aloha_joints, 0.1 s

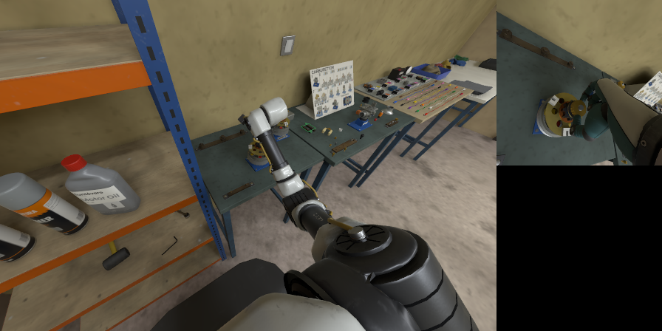R joints 33 24 99 9 -95 18, 544 -410 143, -2 -5 -100, 93 -37 0, 16, tips 17 25 107, 17 68 108, 7 45 63, -10 42 56, -22 41 51. Torso joints 360. Base. Head -31 46. Camera 75 -48 611, 57 -36 -73, -52 -85 1
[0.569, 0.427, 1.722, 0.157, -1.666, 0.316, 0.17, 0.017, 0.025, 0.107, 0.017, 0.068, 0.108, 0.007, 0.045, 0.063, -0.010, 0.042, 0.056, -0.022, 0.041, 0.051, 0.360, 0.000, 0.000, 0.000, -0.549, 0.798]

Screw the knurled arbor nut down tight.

[0.619, 0.305, 1.641, -0.153, -1.748, 0.690, 0.01, 0.018, 0.035, 0.102, 0.019, 0.056, 0.103, 0.007, 0.045, 0.063, -0.010, 0.043, 0.056, -0.021, 0.041, 0.051, 0.360, 0.000, 0.000, 0.000, -0.548, 0.798]
